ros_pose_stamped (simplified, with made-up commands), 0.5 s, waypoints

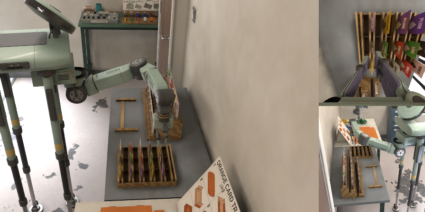R 582 -426 145, 0 1 -100, -99 17 0, 16. Base. Camera 222 -1566 1108, 24 81 -54, 97 -26 4
pose: {position: {x: 0.5816, y: -0.4260, z: 0.1451}, orientation: {x: -0.644, y: 0.765, z: 0.003, w: 0.001}}
gripper: {position: 0.0160}
base: {forward: 0.0000, left: 0.0000, turn_left: 0.000}

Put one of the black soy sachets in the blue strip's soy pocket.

pose: {position: {x: 0.5797, y: -0.4359, z: 0.1321}, orientation: {x: -0.644, y: 0.765, z: -0.001, w: -0.001}}
